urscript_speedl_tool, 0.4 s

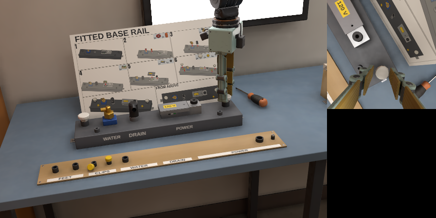R 181 578 1266, 0 100 0, 45 0 89, 46. Base. Camera 677, -3 45 89, 100 6 0

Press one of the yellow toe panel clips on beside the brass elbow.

speedl(in_tool([0.086, -0.162, -0.064, -0.20, 0.01, -0.62]), a=5)
rq_move(205)
set_base([0.000, 0.000, 0.000])
